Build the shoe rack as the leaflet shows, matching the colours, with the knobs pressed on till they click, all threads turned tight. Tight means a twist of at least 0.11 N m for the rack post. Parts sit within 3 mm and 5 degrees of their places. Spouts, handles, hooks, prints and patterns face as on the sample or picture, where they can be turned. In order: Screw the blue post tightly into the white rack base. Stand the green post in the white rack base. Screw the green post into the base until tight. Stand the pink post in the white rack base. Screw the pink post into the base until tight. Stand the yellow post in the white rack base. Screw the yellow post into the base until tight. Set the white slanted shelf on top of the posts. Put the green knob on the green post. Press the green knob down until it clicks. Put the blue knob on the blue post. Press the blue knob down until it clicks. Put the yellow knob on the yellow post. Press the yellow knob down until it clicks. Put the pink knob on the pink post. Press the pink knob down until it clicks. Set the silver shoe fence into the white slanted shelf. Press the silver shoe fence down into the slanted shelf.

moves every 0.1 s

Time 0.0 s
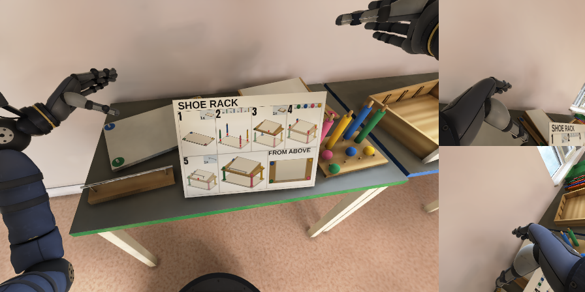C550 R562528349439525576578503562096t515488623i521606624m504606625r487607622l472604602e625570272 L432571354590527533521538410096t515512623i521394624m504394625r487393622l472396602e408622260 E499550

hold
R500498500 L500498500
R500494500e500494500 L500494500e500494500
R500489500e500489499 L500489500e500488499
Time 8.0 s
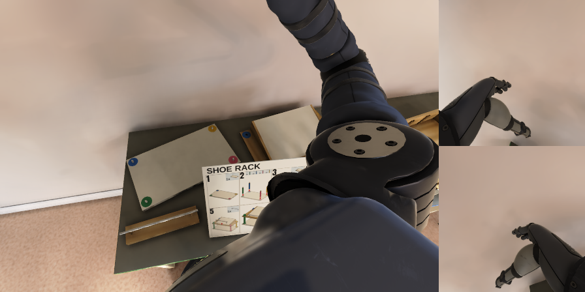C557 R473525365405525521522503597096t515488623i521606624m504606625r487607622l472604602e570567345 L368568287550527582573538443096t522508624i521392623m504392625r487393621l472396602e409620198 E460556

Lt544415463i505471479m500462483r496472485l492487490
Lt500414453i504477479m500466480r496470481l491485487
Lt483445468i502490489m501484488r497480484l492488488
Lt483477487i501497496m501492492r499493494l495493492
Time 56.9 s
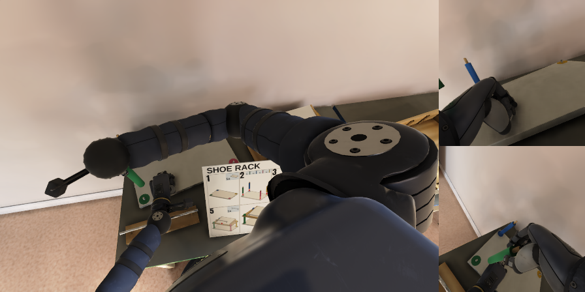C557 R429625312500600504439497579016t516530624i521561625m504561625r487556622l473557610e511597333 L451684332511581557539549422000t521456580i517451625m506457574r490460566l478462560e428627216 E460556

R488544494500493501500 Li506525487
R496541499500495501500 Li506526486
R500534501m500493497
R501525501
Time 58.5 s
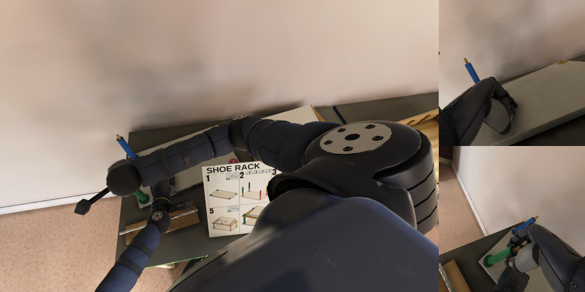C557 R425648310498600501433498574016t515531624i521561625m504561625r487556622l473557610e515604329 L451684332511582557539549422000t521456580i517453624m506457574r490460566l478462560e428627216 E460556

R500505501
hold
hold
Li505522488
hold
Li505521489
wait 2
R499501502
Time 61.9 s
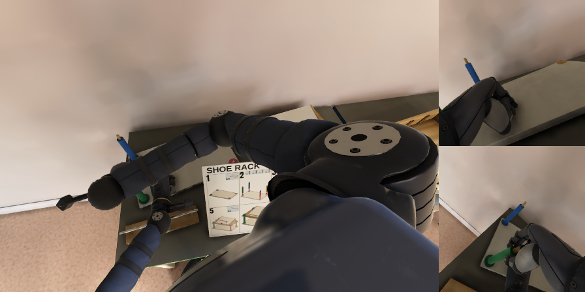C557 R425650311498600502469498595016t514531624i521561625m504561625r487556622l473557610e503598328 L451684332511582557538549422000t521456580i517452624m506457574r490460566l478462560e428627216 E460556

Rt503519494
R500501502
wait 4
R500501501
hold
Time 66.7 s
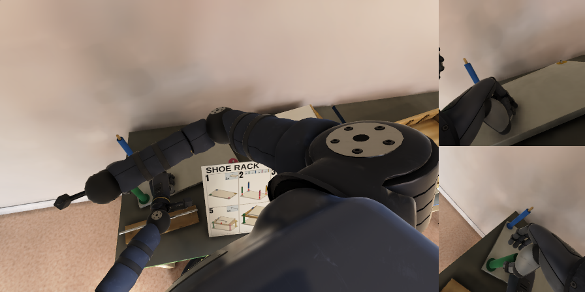C557 R418651311500600500459500591036t513520625i521571625m504571625r487572622l472574609e501596329 L450684333512582557538549422000t521456580i517453624m506457574r490460566l478462560e428627217 E460556

R481501464t504505499 Li501507497
R511501486t501501500 Li500506498
R535501510 Li501507497
R545502521e539501525 Li501507497
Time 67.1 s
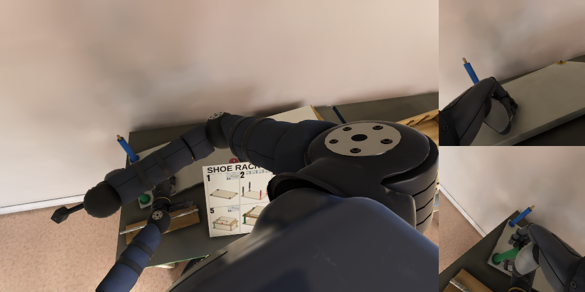C557 R424651306499600500459499591037t515522624i521572625m505577626r488576622l473574609e501598326 L451684333512581557538549422000t521457580i518455623m506457574r490460566l478462560e429627217 E460556

R537503520e533498521 Li500504498
R505502514m499494499
R480502508i499495500m500498500 Li500503499
R480501504 Li499503499
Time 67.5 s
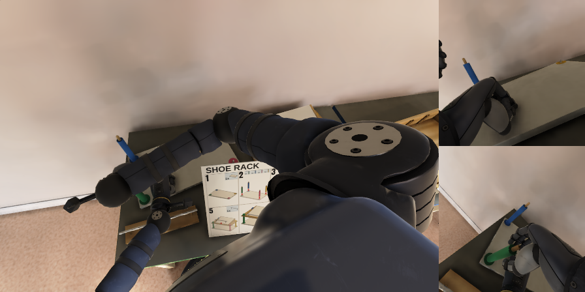C557 R425651311500600500459500591034t515522625i521571626m504571625r487572622l472574609e505597330 L451684333512582557538549422000t521457580i518454624m506457574r490460566l478462560e428627217 E460556

R492501503i500499500 Li499503499
hold
Li499503499
Ri500501500 Li499503499
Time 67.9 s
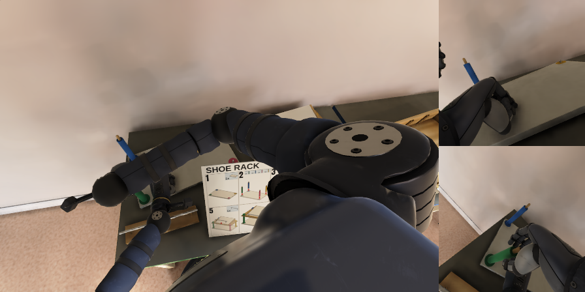C557 R424651311500600500459500591034t515522625i521571625m504571625r487572622l472574609e504597330 L450684332512582557538549422000t521456580i517453624m506457574r490460566l478462560e427627217 E460556

Li499503499
R498503503
R498504503
R498503503
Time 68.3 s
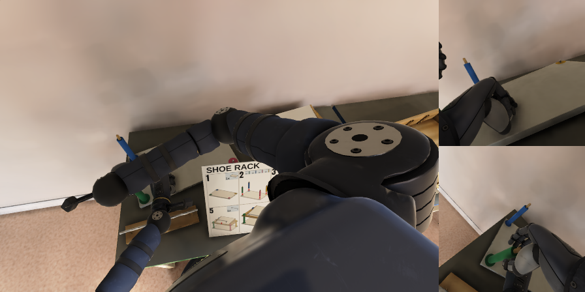C557 R424652311500600500459500591034t515522625i521571625m504571625r487572622l472574609e504597330 L450684332512582557538549422000t521456580i517452625m506457574r490460566l478462560e428627217 E460556

hold
hold
R488502506
R478503505
R475503485e476499484
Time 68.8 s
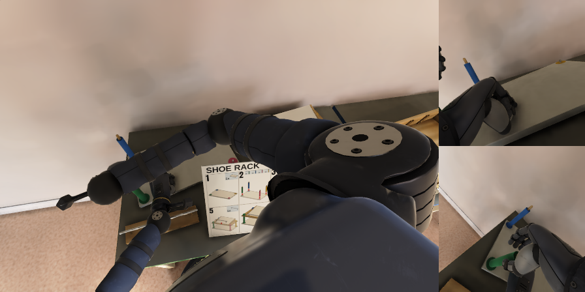C557 R420652312500600500459500591034t515522625i521571625m504571625r487572622l472574609e501597328 L450684332512582557538549422000t521456580i517451625m506457574r490460566l478462560e428627217 E460556

R481502467e475503479
R505501480e497505494 Li500505497
R530501506e524504515
R543502520e538501524 Li500507497
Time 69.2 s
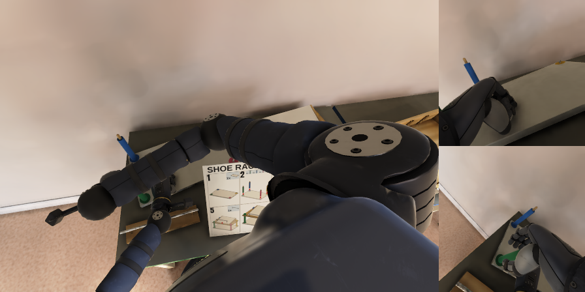C556 R421652305499600501459499591034t515522625i521572625m504571625r488578623l473577609e501598327 L452684333513581557538549422000t521456580i517450625m506457574r490460566l478462560e429627217 E460556

R543502524l499496500e539499523
R520503527r500497499l500499500e523496516 Li500506498
R490503528i499495500 Li499502499
R468501514i500498500 Li499504499
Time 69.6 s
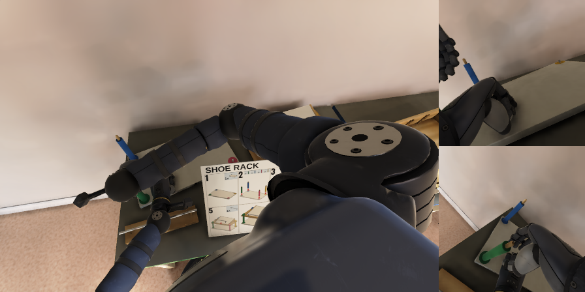C557 R428652315499600500459499591034t515522625i521572626m504571625r487571621l473573609e508596333 L450684332512582557538549422000t521456580i517450625m506457574r490460566l478462560e427627217 E460556

R462501492
R465500470r500501500e464502475 Li500506498
R477501461t505506500i500501500e470503475 Li501510496
R504502480t501502500 Li501511496
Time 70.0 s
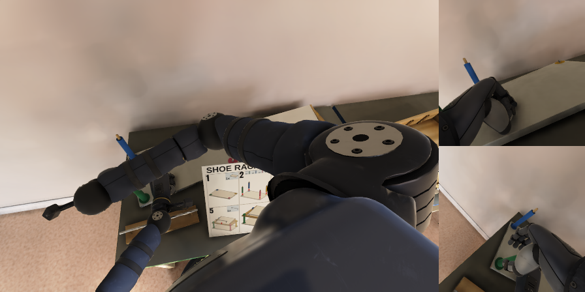C557 R416652305500600500459500591034t515522625i521571626m504571625r487572621l473574609e495597324 L451684332512581557538549422000t521456580i517449626m506457574r490460566l478462560e428627217 E460556

R530502507
R545502520
R544502523r499494500l497496500e539499524 Li501510496
R519503527r500497500l499499500e522494517 Li501509496
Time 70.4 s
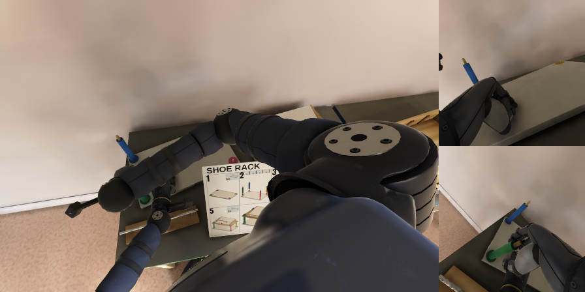C557 R430652309499600500459499591037t515523625i522576626m504573626r487573622l473573609e508598331 L451684332512581557538549422000t521456580i517452625m506457574r490460566l478462560e428627217 E460556

R490503528i499494499e502492507
R469501513i500498500l500501500e481495494
R462501491e469499483 Li502511496
R464500470e465503475 Li501509496
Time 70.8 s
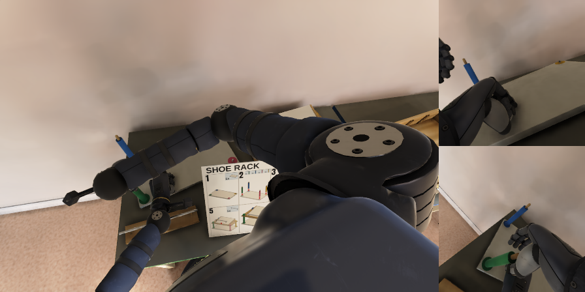C557 R421652313501600500459500591040t507516624i521571626m504571625r488572622l472574609e502596329 L450684332511582557538549422000t521456580i517451625m506457574r490460566l478462560e427627217 E460556

R475500461500499501500t511508500e470505474 Li502511496
R506502479500494500500t502502500e501504498
R533501507500489500500e532499524
R545502525499487500500e548494534
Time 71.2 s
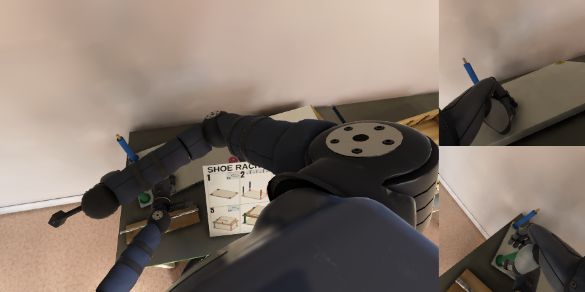C556 R421651304499600500450499587033t516523625i521571626m504571625r490574622l474577609e502597329 L452684333512581557538549422000t521456580i518452625m506457574r490460566l478462560e429627217 E460556

R543503530500488499500r499498499l497496500e548491532 Li501510496
R513502518500487499500r499498499l499499500e522491517
R482501505500488499500e495492503
R478501501499493500500i499499499 Li501508497
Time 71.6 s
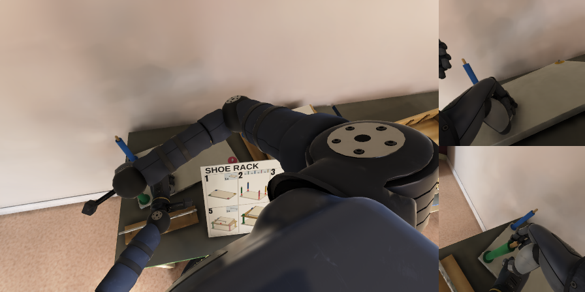C557 R426652311500600500435500576034t515523625i521571626m504571625r488572621l472574609e510593336 L450684332512582557538549422000t521456580i517453624m506457574r490460566l478462560e427627217 E460556

R490502501
R499501503500500500500
hold
R500501502t500505500i501497501m500496500r500497501l500496500 Li501508497
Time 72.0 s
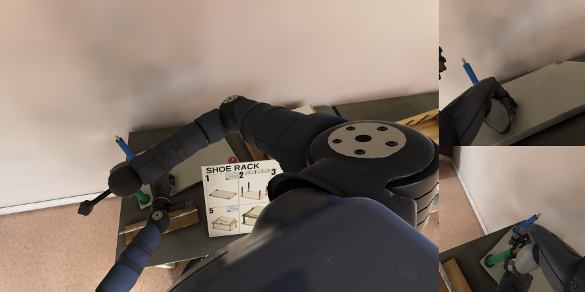C557 R424652311500600500433500574034t515523625i520571625m504571625r487572621l472574609e509593336 L450684332512582557538549422000t521456580i517453624m506457574r490460566l478462560e428627217 E460556

R501500501t500506500i501496501m500495500r500496501l500495500
R503499501t500506500i500495500m500495500r500495500l500495500 Li501507497
R503499502t500506500i500493500m500495500r500494500l500495500
Rt499505500i500493500m500495500r500494500l500495500 Li500506497
